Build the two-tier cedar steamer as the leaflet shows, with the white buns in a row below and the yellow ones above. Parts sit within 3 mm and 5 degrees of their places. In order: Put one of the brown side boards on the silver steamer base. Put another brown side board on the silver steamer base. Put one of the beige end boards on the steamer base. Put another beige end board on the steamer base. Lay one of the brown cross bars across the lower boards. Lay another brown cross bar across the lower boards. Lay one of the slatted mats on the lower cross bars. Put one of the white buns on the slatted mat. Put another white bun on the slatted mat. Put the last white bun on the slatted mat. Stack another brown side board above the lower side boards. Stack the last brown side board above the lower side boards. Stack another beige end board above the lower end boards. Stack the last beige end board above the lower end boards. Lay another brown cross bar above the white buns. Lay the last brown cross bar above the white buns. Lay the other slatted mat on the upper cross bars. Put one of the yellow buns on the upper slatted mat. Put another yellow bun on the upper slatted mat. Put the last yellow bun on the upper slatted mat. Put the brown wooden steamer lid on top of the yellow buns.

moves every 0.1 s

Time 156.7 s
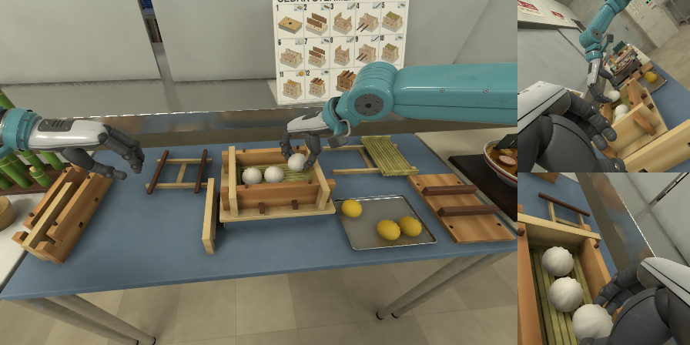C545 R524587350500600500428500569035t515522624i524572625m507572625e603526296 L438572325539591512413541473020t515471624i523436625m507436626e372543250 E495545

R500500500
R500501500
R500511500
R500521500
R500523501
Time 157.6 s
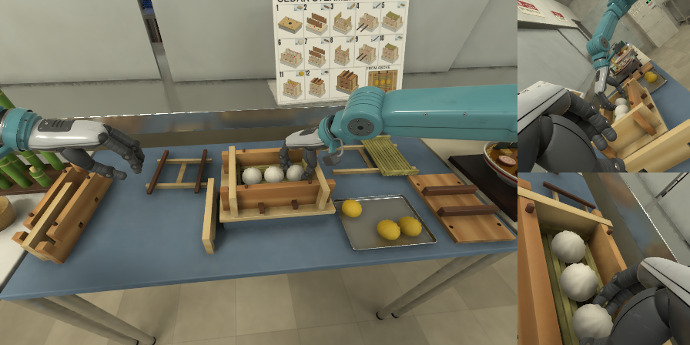C545 R524597350500600500428500569035t515522624i524572625m507572624e602530297 L438572325539591512413541473020t515471624i523436625m507436626e372543250 E495545

R500501500t501505500 L486508502499502503500
R500501500t500502500i500499500m500499500 L470516504498504507500
Rt500499500i500501500m500501500 L456523507498506510500
R500498500t500499500i500502500m500502500 L448528508498507513500
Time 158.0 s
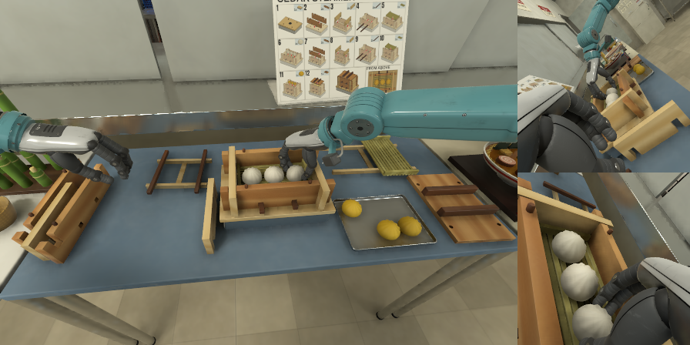C545 R524597350500600500428500569036t515521624i524572625m507572625e602531297 L427578326531595509408533477020t515471624i523436625m507436626e373544251 E495545

R500486500t500498500i500502500m500502500e500489498 L444530508497508514500
R500471500t500498500i500503500m500503500e500484497 L444531507497508514500
R500456500t500494500i500506500m500505500e503482494 L444531507498508514500
R505448499501498500500m500505500e505482492 L445530507498508515500
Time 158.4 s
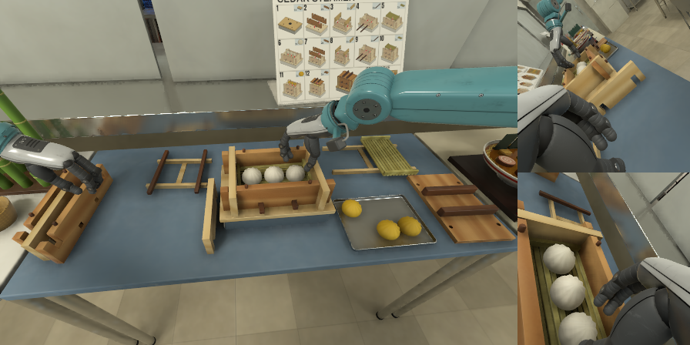C545 R524586350500600500428500569043t515518624i524576625m507576625e603525296 L402592329514599502402514488020t515471624i523436625m507436626e377546259 E495545

R523453496503492503500e523491480 L455524506498507513500
R544465492504486507500e540507468 L468517504499505509500
R560476489505482510500t500499500 L483509503
R567483487506480511500 L494503501500500503500
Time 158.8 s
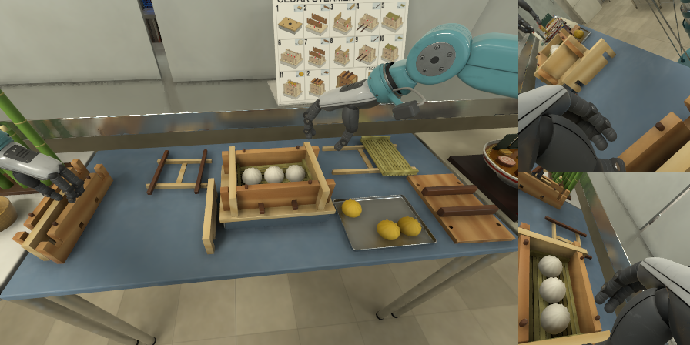C545 R540570348491599506417489555050t515514624i524579625m507579625e617527284 L387600331502600500400502495020t515471624i523436625m507436626e382547267 E495545

R569487488506479511500m500501501
R570488489505479512500 L500500500500500501500
R570488489504479512500 L500500501
R567488489503479512500
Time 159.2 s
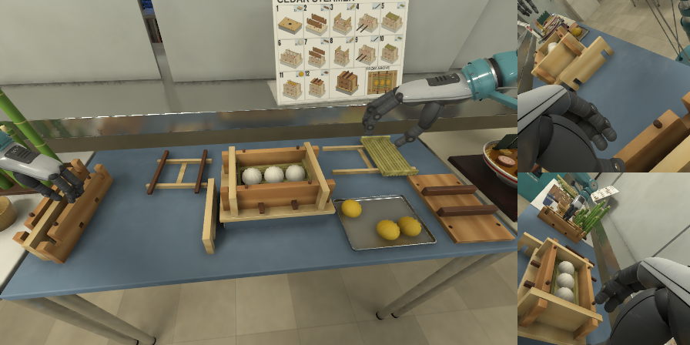C545 R568564343471596508408470527051t515514624i524579625m507580626e628536270 L387600331500600500400500495020t515471624i523436625m507436626e382547267 E495545

R555490491502482510500e500501500
R539493493502487507500
R521497497501493504500
L500499500
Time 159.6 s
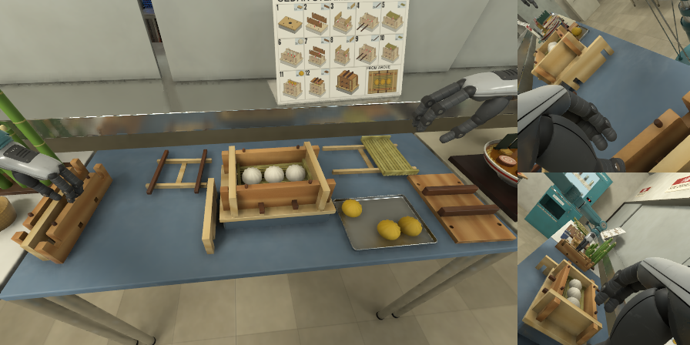C545 R585559340459591505409459507051t515514624i524579625m507580626e628536270 L387599331500600500400500495020t515471624i523436625m507436626e382546266 E495545

R501501500
hold
L500501500
L501506500
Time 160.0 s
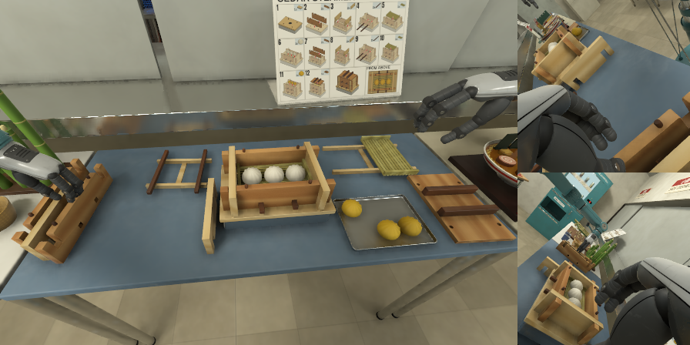C545 R586560340459591504409459507051t515514624i524579625m507580626e628536271 L387599331500600500400500495020t515471624i523436625m507436626e382546266 E495545

L502513500
L501519500
L500521500
L500514500
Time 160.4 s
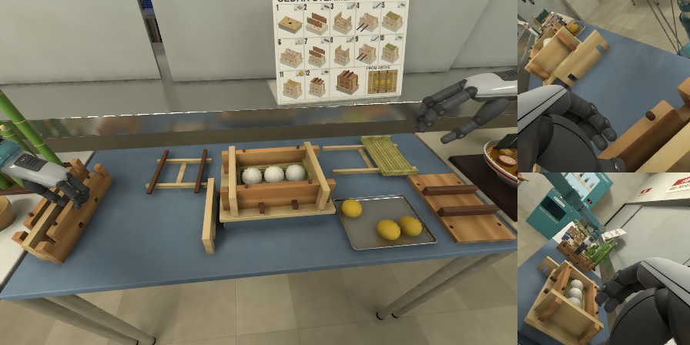C545 R586560340459591504409459508051t515514624i524579625m507580626e628536271 L388606331500600500400500495020t515471624i523436625m507436626e383550267 E495545

L500506500
hold
hold
Lt500498500i500501500m500504499
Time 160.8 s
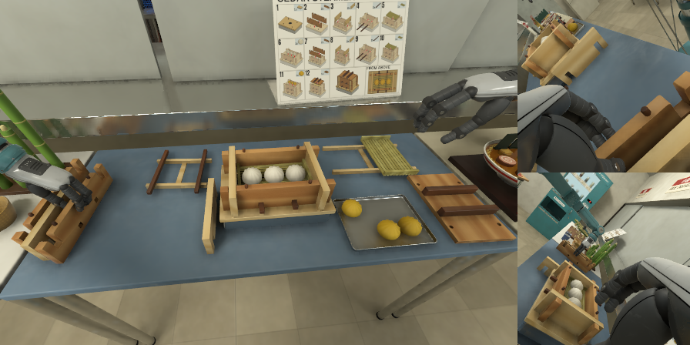C545 R586560340459591504409459508051t515514624i524579625m507580626e628536271 L388608331500600500400500495020t515471624i523436625m507436626e383550267 E495545

Lt500496500i500504500m500506499
hold
Lt500496500i500504500m500505500
Lt500501500i500504500m500499500
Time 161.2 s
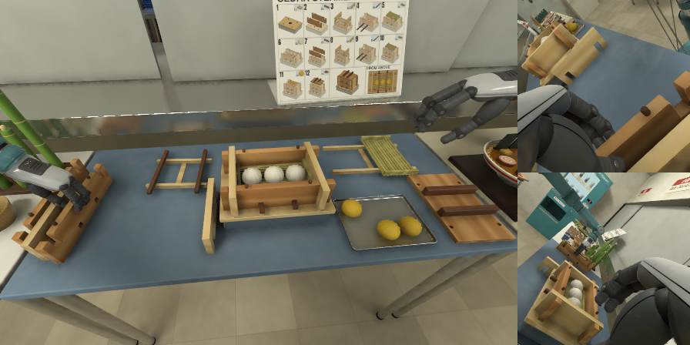C545 R586560340459591504409459508051t515514624i524579625m507580626e628536271 L388608331500600500400500495014t515469624i523440625m507440625e383550267 E495545

Li500504500
L500500500t500498499i500499500m500502499
Lt501491498i500501499m500505499
Lt501487497i499503498m499507498
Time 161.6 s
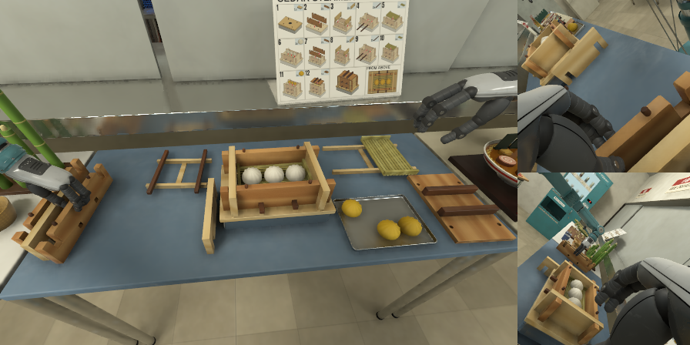C545 R586560340459591504409459508051t515514624i524579625m507580626e628536271 L388608331500600500400500495012t515468624i524440625m507441625e383550267 E495545

Lt501486496i499506498m499507497
L500498500
L500487500
L500472500e496485497
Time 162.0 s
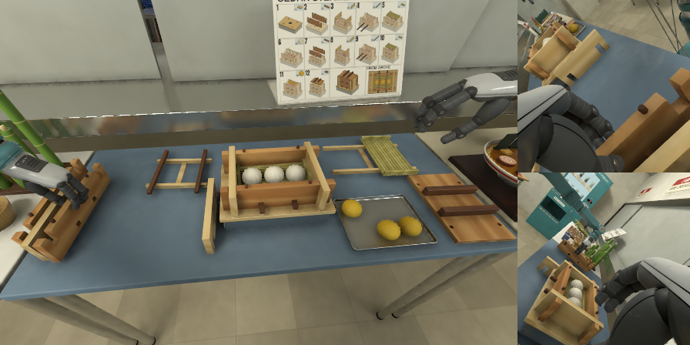C545 R586560340459591504409459508051t515514624i524579625m507580626e628536270 L388604331500600500400500495011t515467624i524441625m506441625e383549267 E495545

L501458500e496479497
L503450501500499500500e496478497
L512448503500496500500e495478495
L524452506500491500500
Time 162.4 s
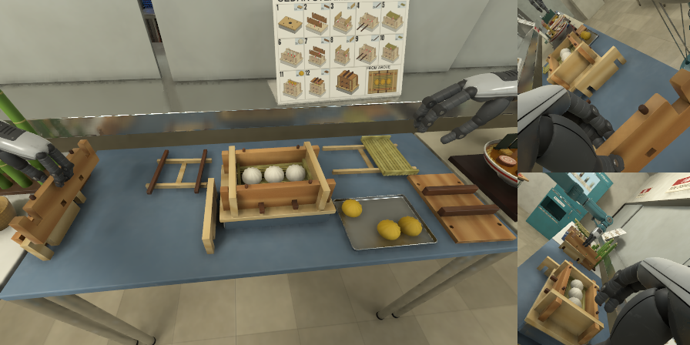C545 R586560340459591504409459508051t515514624i524579625m507580626e628536270 L391584331500600500400500490011t515467624i524441625m506441625e381540265 E495545

L540464511500485499500
L552478514500480499500
L558488516500478499500
L561491516501477499500e501494501
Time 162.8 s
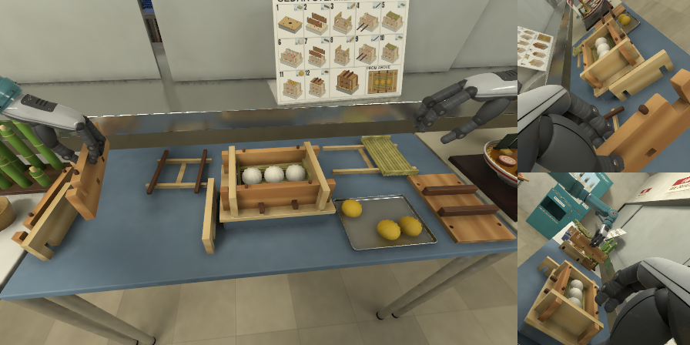C545 R586560340459591504409459508051t515514624i524579625m507580626e628536271 L413575338500600500407500462011t515467624i524441625m506441625e379537263 E495545

L562492516501477499500e505491506
L562492516501477499500e509490511
L562493517501477499500e515488518
L562493517501477499500e519485520
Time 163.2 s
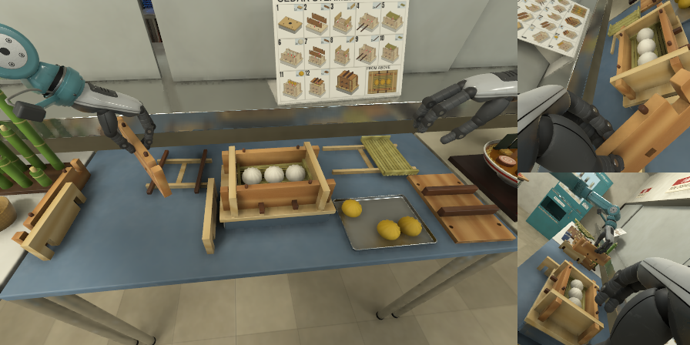C545 R586560340459591504409459508051t515514624i524579625m507580626e628536270 L439572345500600500425500434011t515467624i524441625m506441625e383532268 E495545

L562493516501477499500e526482525
L562493516501477499500
L562493517502477499500
L562493517502477500500
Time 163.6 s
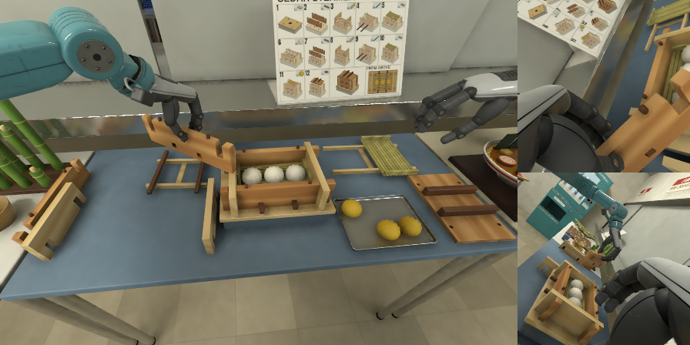C545 R586560340459591504409459508051t515514624i524579625m507580626e628536271 L465569352501600501451502413011t515467624i524441625m506441625e397525279 E495545

L562492517501476500500e557480529
L562492517501476500500e563482525
L561493518502477500500e571486522
L561494517502477500500e575493516
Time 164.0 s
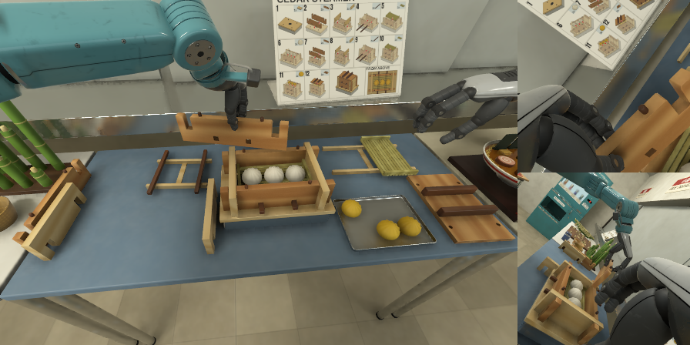C545 R586560340459591504409459508051t515514624i524579625m507580626e628536271 L491566359501600502484502401011t515467624i524441625m506441625e423518291 E495545

L560497517501477500500t500488497m500507497e581503511
L556502515501479500500e579517506
L539511510501486501500e557524502
L520518505501493501500e529523501
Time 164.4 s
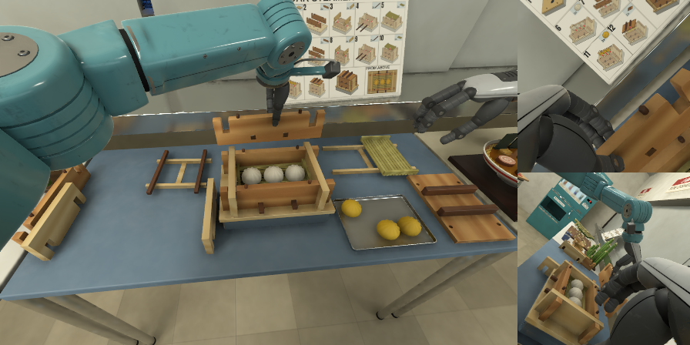C545 R585560340459591504409459508051t515514624i524579625m507580626e627536271 L510568364500600502509502400011t515467624i524441625m507441625e452523294 E495545

L506512502501497500500
hold
hold
hold
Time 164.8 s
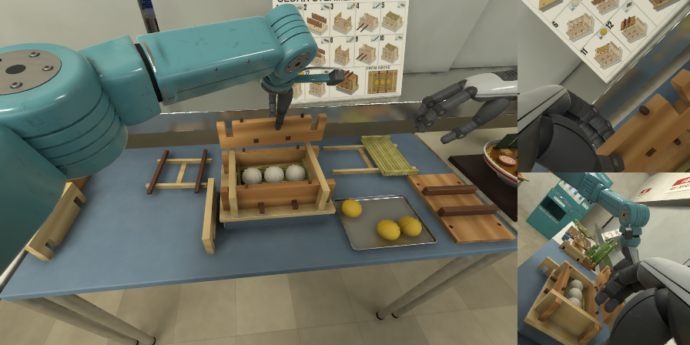C545 R586560340459591504409459508051t515514624i524579625m507580626e628536271 L511570365500600503510503401011t515467624i524441625m507441625e455526294 E495545

L500501501
hold
L500501500
L501503500499500501500
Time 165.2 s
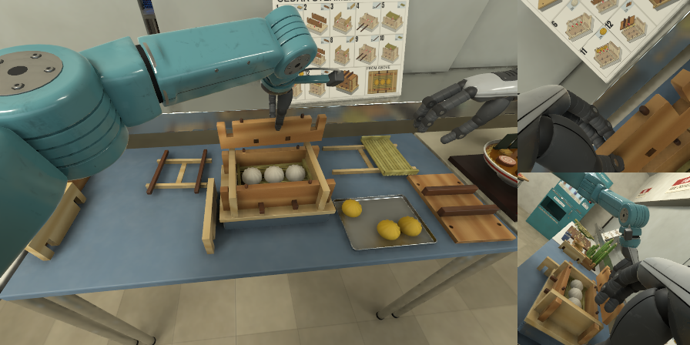C545 R586560340459591504409459508051t515514624i524579625m507580626e628536271 L511570365500600503510503401011t515467624i524441625m507441625e455526294 E495545

L501505501497501502500
L501505501497501502500
L500505501
L500505500
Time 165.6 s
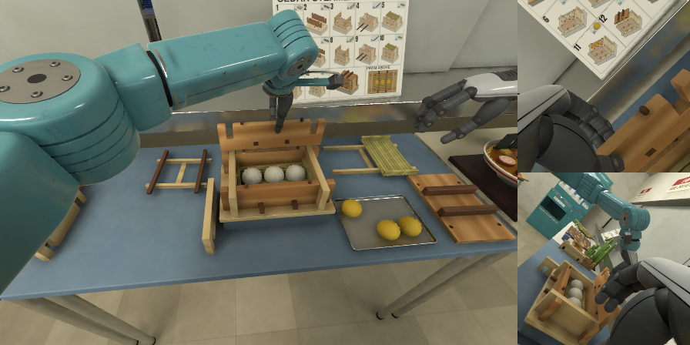C545 R586560340459591504409459508051t515514624i524579625m507580626e628536271 L512573365498600500510500400011t515467624i524441625m507441625e458527294 E495545

L500505500
L500505500
L500505500
L500505500
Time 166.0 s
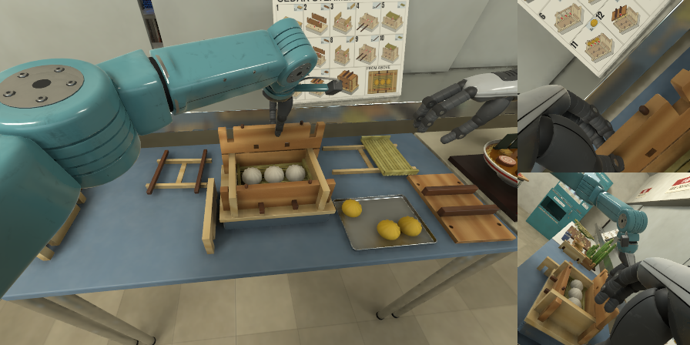C545 R586560340459591504409459508051t515514624i524579625m507580626e628536271 L512575365498600500509500400011t515467624i524441625m507441625e458529294 E495545

L500504500
hold
hold
L500502500t500494498i500503499m500504498
Lt500501500i500501500m500501500
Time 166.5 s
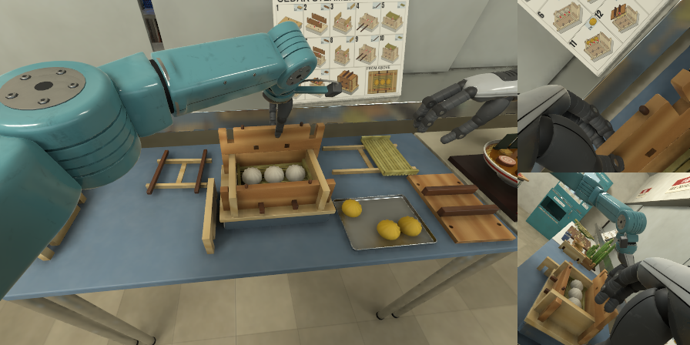C545 R586560340459591504409459508051t515514624i524579625m507580626e628536271 L512576365498600500510500400011t515468624i524441625m507441625e458529294 E495545

Li500499500m500499500
Lt500501500i500498500m500498500
Lt500501500i500497500m500497500
L500498500t500502500i500497500m500497500
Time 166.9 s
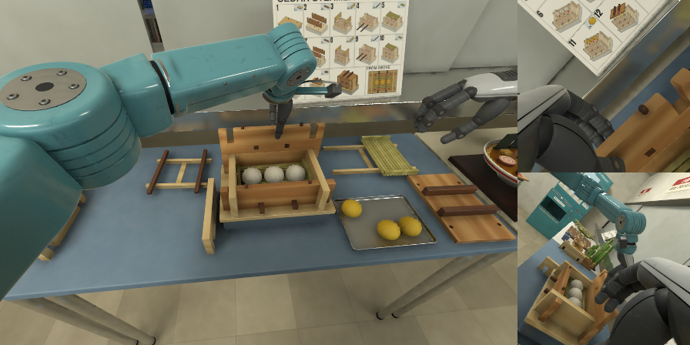C545 R586560340459591504409459508051t515514624i524579625m507580626e628536271 L512576365498600500510500400015t515470625i524439625m507440625e458529294 E495545

L500486500t500504500i500497500m500496500
L500471500t500502500i500497500m500496500
L498457499
L491453499499497500500
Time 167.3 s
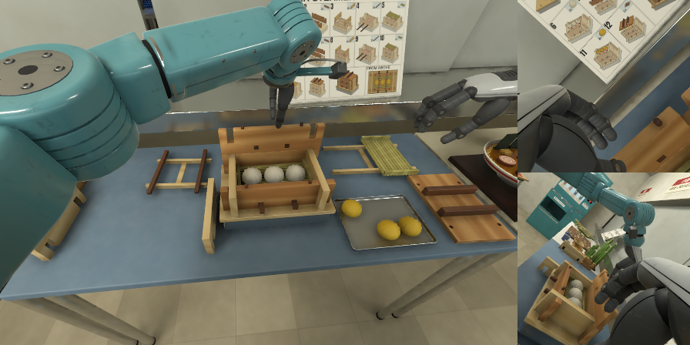C545 R586560340459591504409459508051t515514624i524579625m507580626e628536271 L511565365498600500509500400022t515473625i524435625m507435625e459524293 E495545

L470472497499490500500i500499500
L448498495500484500500e454490505
L436514494500481500500e444497505
L435519494500480500500e448503502
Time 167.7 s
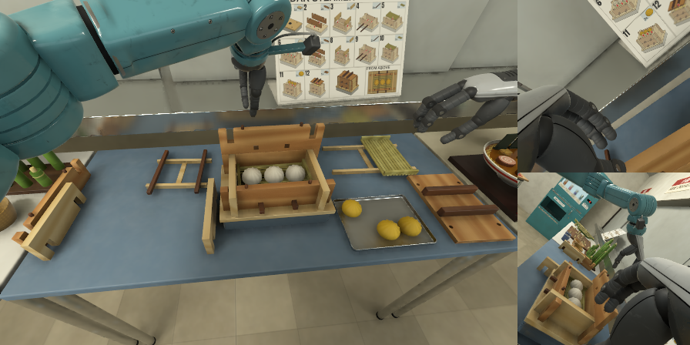C545 R586560340459591504409459508051t515514624i524579625m507580626e628536271 L493560363498600499529500404023t515472625i524434625m507434625e444520294 E495545

L436520493500479500500e452506499
L436520493500479500500e455506496
L435521493499480500500e458508494
L436521494499480500500e461509492
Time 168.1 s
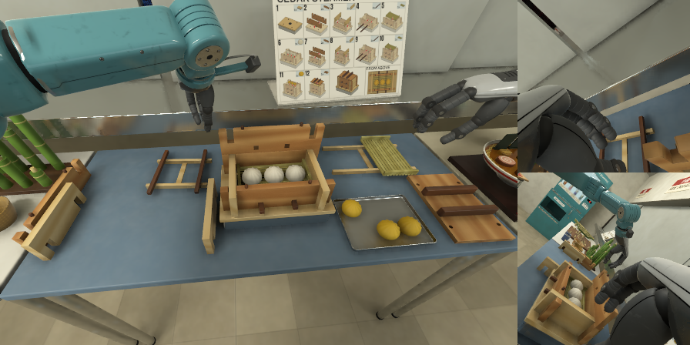C545 R586560340459591504409459508051t515514624i524579625m507580626e628536271 L465569360499600499556500417023t515472625i524434625m507434625e423523292 E495545

L437520494500480500500e463509490
L437520493500480500500e466509489
L436520493499480500500e469508488
L436520494499480500500
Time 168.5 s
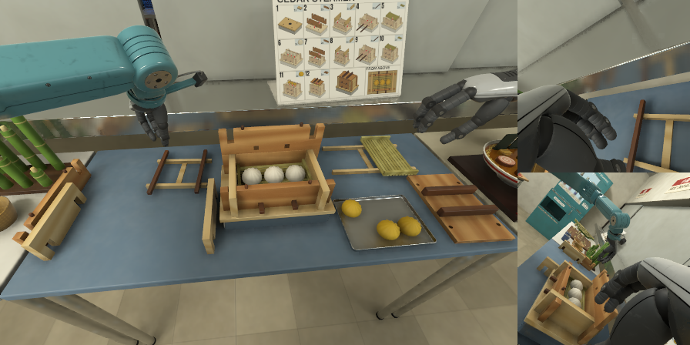C545 R586560340459591504409459507051t515514624i524579625m507580626e628536271 L438578357500600499578500438023t515472625i524434625m507434625e408527287 E495545

L437520494500480501500
L436520493500480501500
L436520493500480500500
L437520493500480500500e482509488
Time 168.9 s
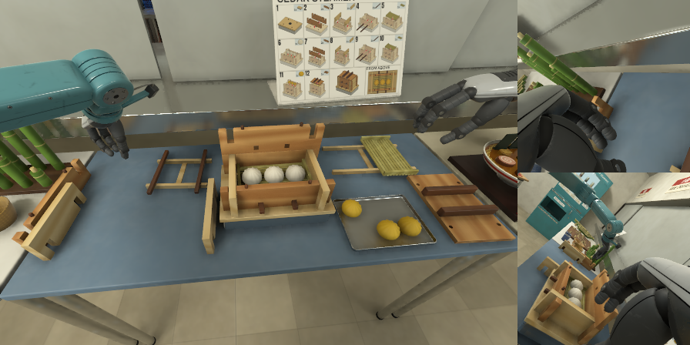C545 R586560340459591504409459508051t515514624i524579625m507580626e628536271 L414585354500600499592500460023t515472625i524434625m507434625e397532282 E495545

L437519494501480501500e486509491
L437519494501480501500e489510492
L437520493500480500500e493512496
L438519494500481500500e497512498
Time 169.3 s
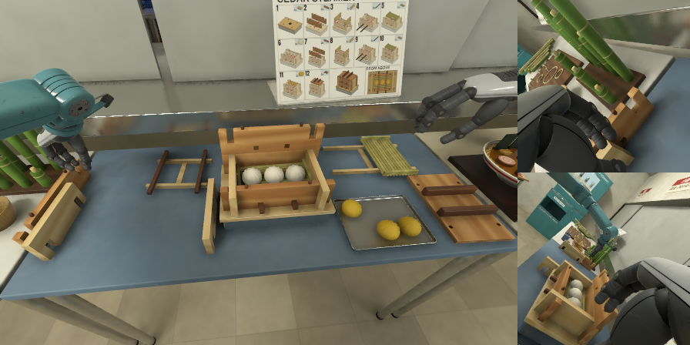C545 R586560340459591504409459508051t515514624i524579625m507580626e628536271 L384595351501600499600499493023t515472625i524434625m507434625e393536278 E495545

L450516495501484501500
L464511496501489501500
L482505498500494501500
hold
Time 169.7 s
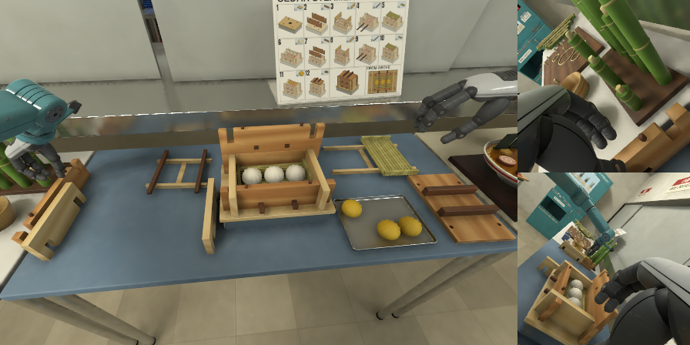C545 R586560340459591504409459508051t515514624i524579625m507580626e628536271 L367599349500600500599500511023t515472625i524434625m507434625e393540279 E495545

L501500501
hold
L500501500
L500506500
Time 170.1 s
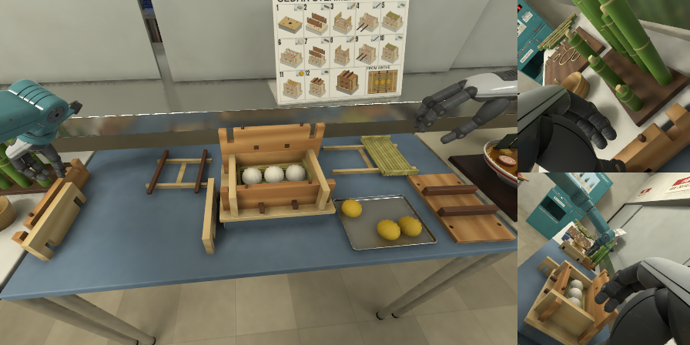C545 R586560340459591504409459508051t515514624i524579625m507580626e628536271 L367600349500600499599500511023t515472625i524434625m507434625e393540279 E495545

L499513500
L499520501
L500524500
L500517500
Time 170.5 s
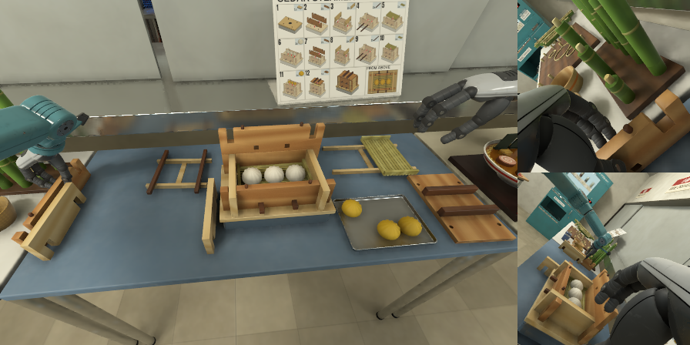C545 R586560340459591504409459508051t515514624i524579625m507580626e628536270 L367608349500600499599500511023t515472625i524434625m507434625e395544280 E495545

hold
hold
hold
Lt500494500i500504500m499505500
hold
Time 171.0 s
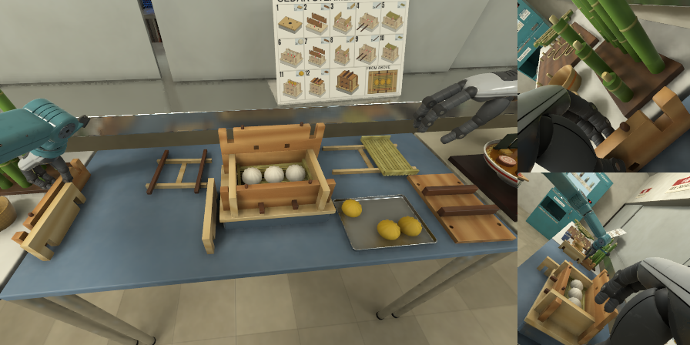C545 R586560340459591504409459508051t515514624i524579625m507580626e628536271 L367609349500600499599500511018t515470625i524436625m506437625e395545280 E495545

Lt500494500i500504500m500505500
Lt500494500i500504500m500505500
Lt500500499i500504500m500500499
Lt500497499i499500500m500502499
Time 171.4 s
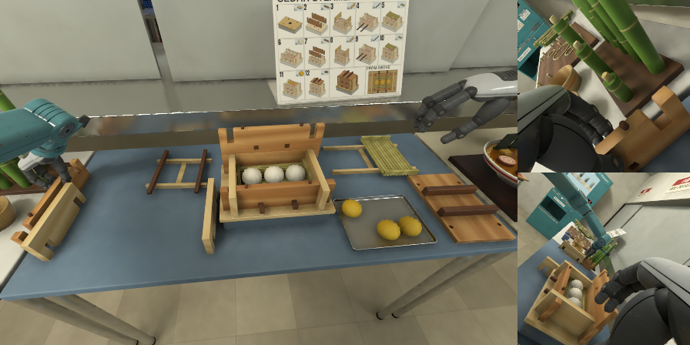C545 R586560340459591504409459508051t515514624i524579625m507580626e628536271 L367609349500600500599500511014t515468625i524440626m506439625e395545280 E495545

Lt501491497i499501499m500503498
Lt501486496i499503498m500506498
Lt501485495i499506498m499507497
Lt501486496
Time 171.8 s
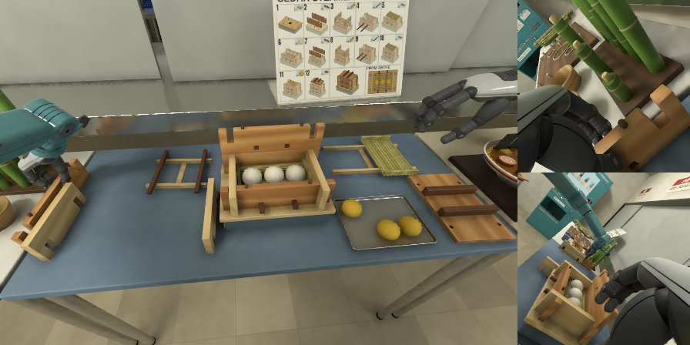C545 R586560340459591504409459508051t515514624i524579625m507580626e628536271 L367609349500600499599500511011t515465624i523439625m506439625e395545280 E495545

L500493500t501487496
L500479500
L500464500
L500452500e496474496
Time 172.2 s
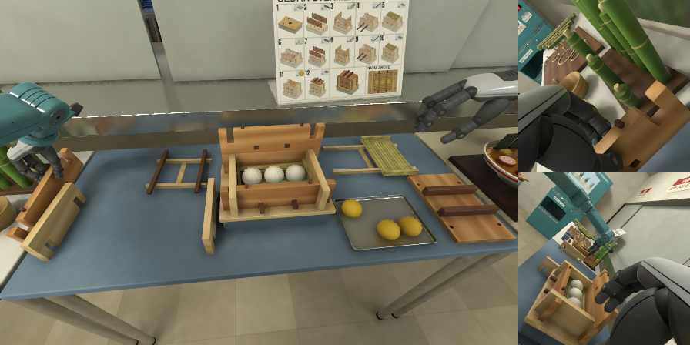C545 R586560340459591504409459508051t515514624i524579625m507580626e628536271 L367598349500600500599500511011t515465624i523439625m506439625e393541279 E495545

L500446500
L501444500
L501444500500500499500
L501444500
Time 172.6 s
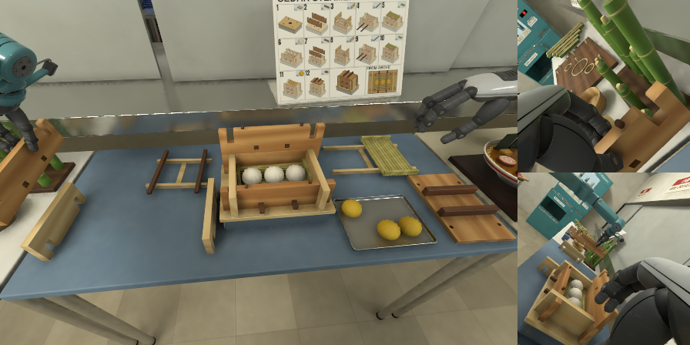C545 R586560340459591504409459508051t515514624i524579625m507580626e628536271 L367574349501600500599499511011t515465624i523439625m506439625e393530278 E495545

L508446499500503500500
L521450498500506501500e504473497
L538462496500511500500
L553479495500515500500
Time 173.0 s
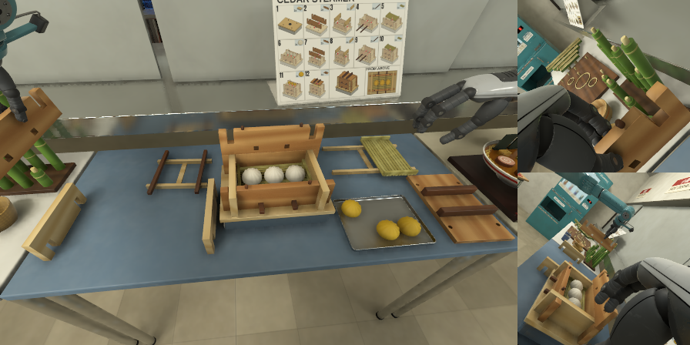C545 R586560340459591504409459507051t515514624i524579625m507580626e628536271 L379556348500600501600500499011t515465624i523439625m506439625e394521276 E495545

L561493494499518500500
L565498494499519500500e501491496
L566500493499519500500e506486499
L566500492500519500500e510485502
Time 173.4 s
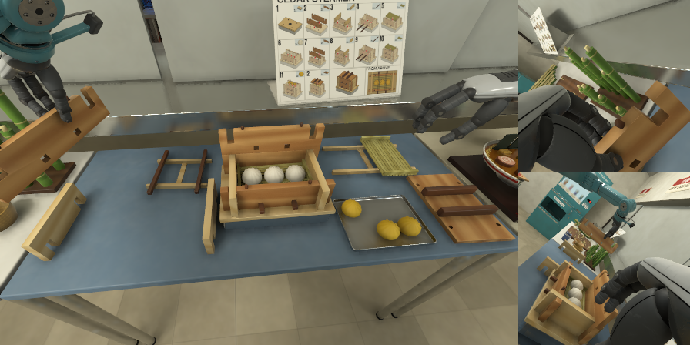C545 R586560340459591504409459508051t515514624i524579625m507580626e628536271 L406555345499600501596502471011t515465624i523439625m506439625e394516275 E495545

L566501493500519499500e514484504
L566501493499519499500e518487508
L566500493499519499500e520492511
L565500493500519499500t500487496e522493512
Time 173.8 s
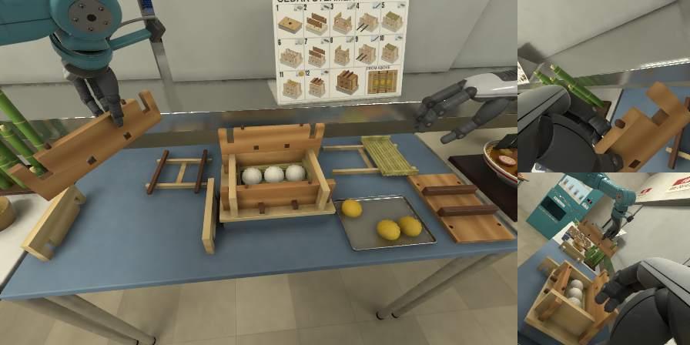C545 R586560340459591504409459508051t515514624i524579625m507580626e628536271 L434555342499600501584501446011t515465624i523439625m506439625e401511278 E495545

L565500493500519500500e526493513
L565500493500520500500e529495514
L565500493499520500500e530496513
L565500493499519499500e534496513
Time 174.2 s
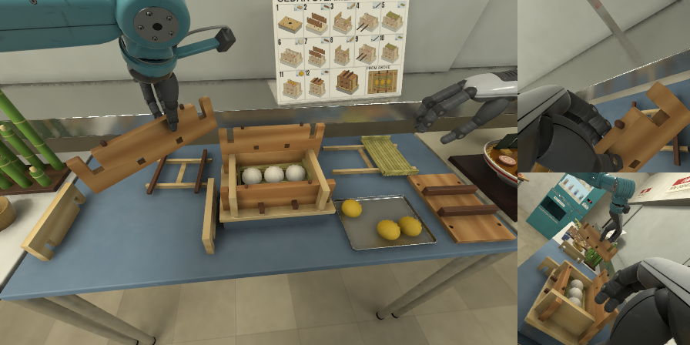C545 R586560340459591504409459508051t515514624i524579625m507580626e628536271 L459555340499600501567502426011t515465624i523439625m506439625e413508283 E495545

L565499493500519499500e536497512
L565500493501519500500e538499511
L564500494500519500500e539499509
L564499494500519499500e540500507
